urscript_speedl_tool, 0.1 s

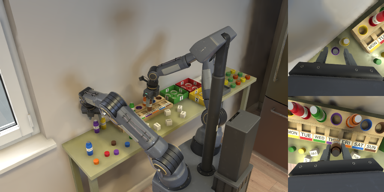R 13 945 1434, -13 99 9, 57 0 82, 32. L -308 947 1294, 3 93 37, 100 0 -8, 49. Camera 1053, -1 53 85, 100 2 0

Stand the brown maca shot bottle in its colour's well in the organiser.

speedl(in_tool([0.031, 0.214, -0.006, 0.00, 0.00, 0.00]), a=5) # right
rq_move(189) # right
speedl(in_tool([0.000, 0.000, 0.000, 0.00, 0.00, 0.00]), a=5) # left
rq_move(142) # left
